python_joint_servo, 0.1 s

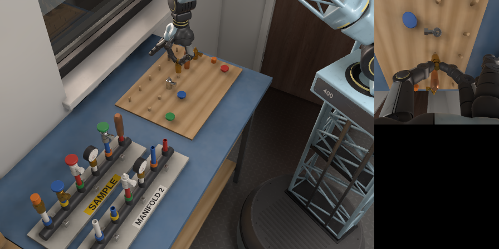R joints 55 55 -22 97 34 32 -33, 292 -671 111, 2 -4 -100, 42 -90 5, 7, tips 0 -16 175, 30 112 168, 0 15 177, -30 114 166. Torso joints 710. Base. Camera 1024 362 1154, -40 -52 -75, -81 59 2
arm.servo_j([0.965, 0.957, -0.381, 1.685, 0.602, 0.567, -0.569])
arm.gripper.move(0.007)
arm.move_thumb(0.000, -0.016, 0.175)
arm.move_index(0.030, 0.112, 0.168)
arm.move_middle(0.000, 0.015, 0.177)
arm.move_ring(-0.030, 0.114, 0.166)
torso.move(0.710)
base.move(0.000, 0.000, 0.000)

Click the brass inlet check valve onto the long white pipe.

arm.servo_j([0.963, 0.953, -0.384, 1.685, 0.599, 0.573, -0.565])
arm.gripper.move(0.000)
arm.move_thumb(0.000, 0.010, 0.161)
arm.move_index(0.030, 0.106, 0.171)
arm.move_middle(0.000, -0.027, 0.152)
arm.move_ring(-0.030, 0.106, 0.171)
